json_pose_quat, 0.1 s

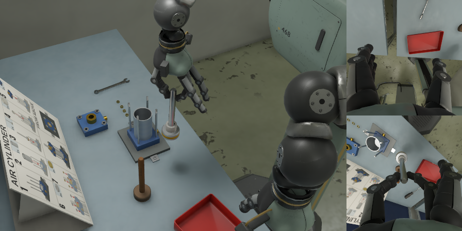R 491 -37 299, -3 5 -100, -64 77 6, 10, tips 0 -16 144, 23 78 145, 0 11 146, -23 86 142. L 536 402 340, 0 0 -100, 0 -100 0, 126, tips 0 76 145, 23 -74 147, 0 -74 147, -23 -74 147. Base. Camera 866 606 996, -35 -60 -72, -88 47 4
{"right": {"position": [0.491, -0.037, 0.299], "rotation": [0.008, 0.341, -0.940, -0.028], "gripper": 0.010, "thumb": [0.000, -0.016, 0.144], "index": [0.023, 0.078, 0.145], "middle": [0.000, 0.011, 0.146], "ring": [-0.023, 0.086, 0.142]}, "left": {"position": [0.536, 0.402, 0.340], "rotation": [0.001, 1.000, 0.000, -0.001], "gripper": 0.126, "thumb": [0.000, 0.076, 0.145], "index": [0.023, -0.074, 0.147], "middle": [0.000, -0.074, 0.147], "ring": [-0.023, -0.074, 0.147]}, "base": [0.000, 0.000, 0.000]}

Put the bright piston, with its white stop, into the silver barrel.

{"right": {"position": [0.499, -0.073, 0.325], "rotation": [0.009, 0.269, -0.963, -0.025], "gripper": 0.000, "thumb": [0.000, 0.000, 0.137], "index": [0.023, 0.079, 0.145], "middle": [0.000, -0.014, 0.133], "ring": [-0.023, 0.089, 0.139]}, "left": {"position": [0.537, 0.402, 0.340]}}
